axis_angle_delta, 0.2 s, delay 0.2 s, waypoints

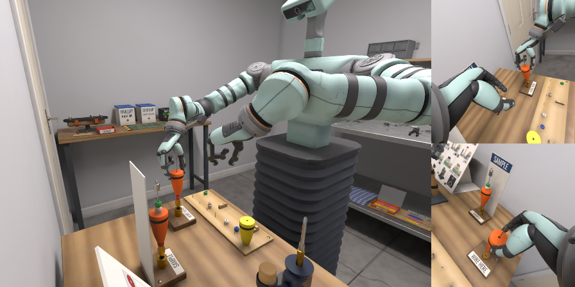R 570 -11 150, -11 34 -93, 97 25 -2, 20, tips 13 15 105, 12 60 106, 5 37 54. L 533 160 231, -24 -34 -91, -82 57 0, 12, tips 13 -22 104, 12 -56 105, 5 -36 62. Base. Camera 812 530 407, -55 -79 -28, -82 57 1

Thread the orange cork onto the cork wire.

right position: 0.2 -0.1 0.1; gripper: 2.3; thumb: 0.0 -0.2 0.0; index: 0.0 0.2 0.0; middle: 0.0 0.0 0.1
left position: -1.4 -0.6 -3.4; rotation: -0.07 -0.51 -0.86 0.1; gripper: 1.2; thumb: 0.0 0.1 0.0; index: 0.1 0.0 0.1; middle: 0.0 0.0 0.0
base: 0.0 0.0 0.0
